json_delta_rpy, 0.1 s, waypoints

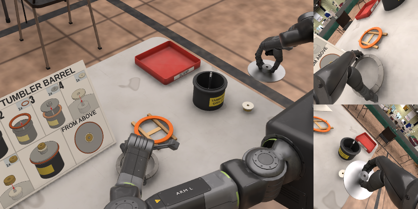R 408 -270 173, 1 0 -100, 99 17 1, 26, tips 15 24 124, 24 65 125, 6 65 126, -10 43 56, -22 42 51. L 457 267 17, 1 -2 -100, -86 50 -2, 96, tips 16 27 115, 21 -120 116, 4 -120 117, -12 -117 116, -28 -109 99. Base. Camera -256 828 1062, 56 -50 -66, -66 -75 1

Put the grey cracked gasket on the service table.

{"right": {"position": {"x": 0.3, "y": -0.7, "z": 0.4}, "rotation": {"roll": 0.1, "pitch": 0.5, "yaw": 0.1}, "grip": 0.12, "thumb": {"thumb_x": 1.2, "thumb_y": 17.4, "thumb_z": -4.2}, "index": {"index_x": -1.7, "index_y": -9.8, "index_z": -2.9}, "middle": {"middle_x": -0.2, "middle_y": -8.5, "middle_z": -3.2}, "ring": {"ring_x": -0.2, "ring_y": -0.2, "ring_z": -0.2}, "little": {"little_x": 0.4, "little_y": 0.0, "little_z": -0.1}}, "left": {"position": {"x": -0.5, "y": -0.3, "z": -6.5}, "rotation": {"roll": 0.5, "pitch": -0.2, "yaw": 0.0}, "thumb": {"thumb_x": -2.5, "thumb_y": -1.9, "thumb_z": 0.7}, "index": {"index_x": -1.0, "index_y": 6.9, "index_z": 3.0}, "middle": {"middle_x": 0.6, "middle_y": 7.6, "middle_z": 2.0}, "ring": {"ring_x": 1.0, "ring_y": 4.7, "ring_z": 1.8}, "little": {"little_x": -0.2, "little_y": -1.2, "little_z": -0.4}}, "base": {"forward": -0.3, "left": 0.1, "turn_left": 0.0}}
